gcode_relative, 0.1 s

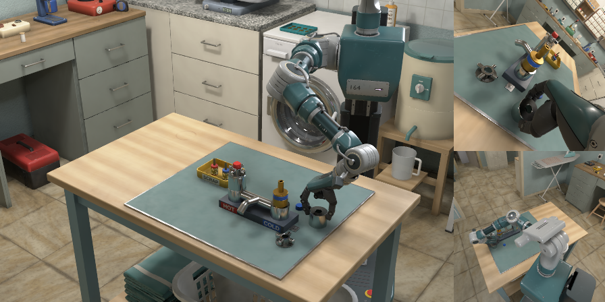R 570 -71 47, -1 1 -100, -32 -95 0, 45, tips 15 16 124, 23 76 125, 6 77 125, -10 40 60, -21 40 55. Base. Camera 2014 59 1001, -85 -23 -47, -26 97 -1

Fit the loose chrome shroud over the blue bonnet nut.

G91 G1 X0.5 Y0.0 Z1.4 A0.0 B0.0 C0.0 S30.1
M100 (thumb) 0.1 2.2 -0.9
M100 (ring) 0.1 0.9 -1.4
M100 (little) -0.3 0.8 -1.1
